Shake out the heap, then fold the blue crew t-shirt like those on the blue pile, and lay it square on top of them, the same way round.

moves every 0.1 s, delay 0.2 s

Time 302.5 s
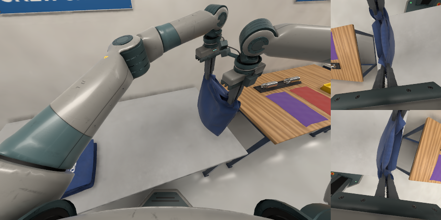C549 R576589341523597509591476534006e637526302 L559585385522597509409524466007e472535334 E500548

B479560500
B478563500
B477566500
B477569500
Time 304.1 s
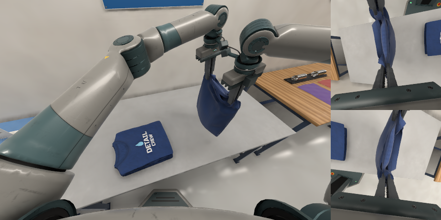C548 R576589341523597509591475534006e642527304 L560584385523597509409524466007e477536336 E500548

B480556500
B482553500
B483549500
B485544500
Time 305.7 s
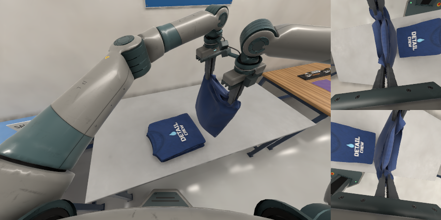C549 R576589341523597509591476534006e638527302 L560585385522597509409524466007e473536334 E500548

hold
hold
hold
hold
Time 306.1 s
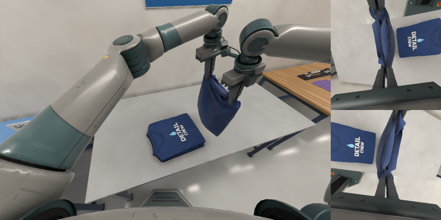C549 R576589341523597509591475534006e638527302 L559584385523597509409524466007e473536334 E500548

hold
hold
hold
hold
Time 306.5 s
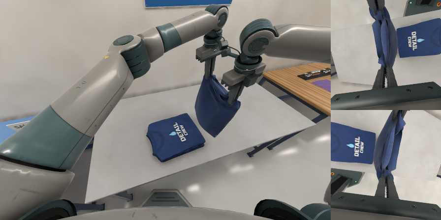C549 R576589341523597509591476534006e638527302 L559585385522597509409524466007e473536334 E500548

hold
L499499498
hold
hold
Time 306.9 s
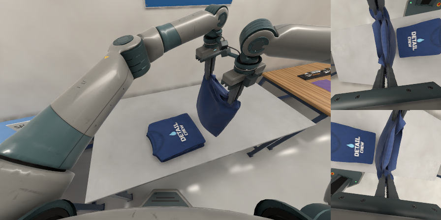C549 R576589341523597509591476534006e638527302 L559585385522597509409524466007e473536334 E500548

hold
hold
hold
hold
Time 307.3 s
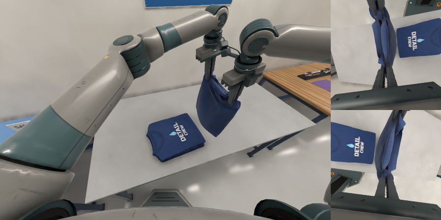C549 R576589341523597509591476534006e638527302 L559585385522597509409524466007e473536334 E500548

hold
hold
hold
hold
hold
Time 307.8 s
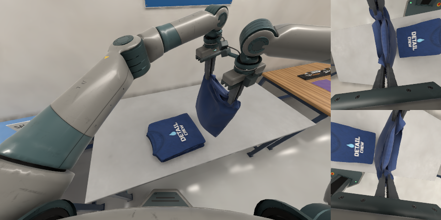C549 R576589341523597509591476534006e638527302 L559585385522597509409524466007e473536334 E500548

hold
R496504500 L496503500
R493509501500500499500 L493509502500500499500
R489517503501500498500 L488516504501500498500
R485521505 L483521505
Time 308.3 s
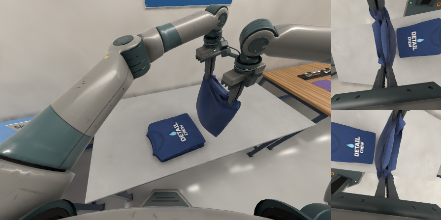C548 R575590342523597509591475534006e637527303 L559586386522597509409524466007e472536335 E500548

R482524505501500498500 L480524505501499497500
R480525503501500498500 L479524503
R479524501501500498500 L478524501500499497500
R478524498501499497500 L478523499501500497500
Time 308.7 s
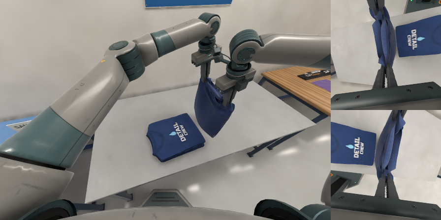C549 R571597343525596510590473534006e633530308 L554593387525596510410527466007e464542338 E500548

R477522496502499497500 L477521496501500496500
R476520493502499496500 L476519493502500495500
R475517491502500495500 L474517491502500495500e458518505
R474516490502500494500 L473516489502500494500e456516504
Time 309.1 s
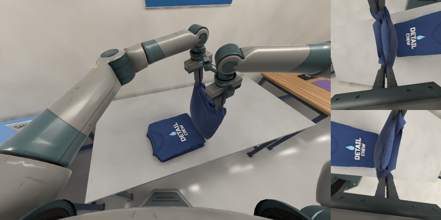C549 R565604343528595511589470534006e626533315 L548600387528595511411530466007e453549340 E500548

R474514489502500494500e465502525 L472515488501500494500
R474514489502500495500e465501523 L472514488501500494500
R474513488502500495500e462495522 L473513488501500494500
R474514488502500495500e459491521 L473514488502500495500
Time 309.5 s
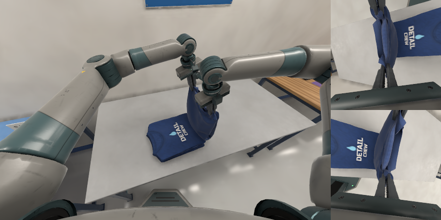C549 R557610340534593513587464533005e616533323 L540605384533593513413536467007e438553341 E500548

R475514489502500495500e458493520 L474515488502500495500
R475514490502500495500 L473515489502500495500
R475515490502500495500 L474516489502501495500
R475516490502500495500e456501517 L474516489502500494500
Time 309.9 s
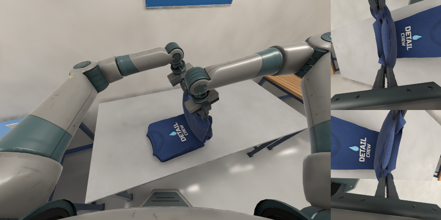C549 R549615337539591515585458533005e603531330 L532610381539591515415542467007e425559340 E500548

R475517490502500495500e453497516 L475516489502500494500
R476517490502500495500e452497514 L475516489501500494500
R477516490502500495500 L475517489501501495500
R478516490502500495500 L476517490501501495500
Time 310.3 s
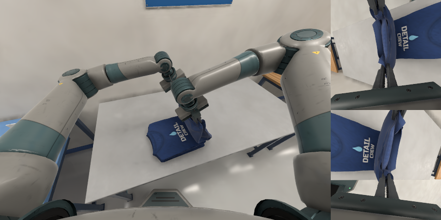C549 R542620334544588517582453531005e588531335 L524616378544588517418547469007e413565337 E500548

R481514491502500496500 L480515491502500496500
R485511493501500497500 L485511493501500497500
R491506495501500498500 L491506495501500498500
hold
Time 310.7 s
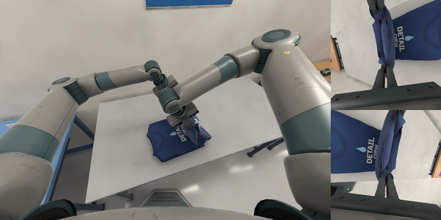C549 R535626332549585518580448530005e576534339 L517621375549585518420552470007e404571333 E500548

hold
hold
hold
hold
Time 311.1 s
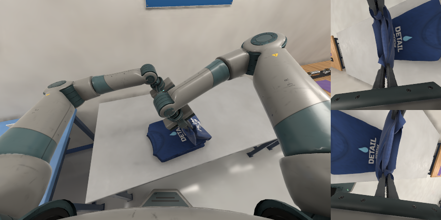C549 R533627331550585519579447530005e574535339 L515623375550585519421553470007e402571332 E500548

R501499499 L501500499
R502499499 L502500499
hold
hold
hold
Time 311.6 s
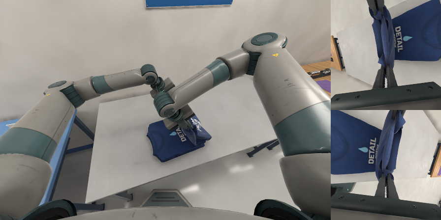C549 R534627331550585519579447530005e575535339 L515623375550585519421553470007e403572332 E500548

hold
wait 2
R496500497501500499500 L496500497501500499500
R491502495501500498500 L491502495501500498500
R485505493501500497500 L484505493501500497500
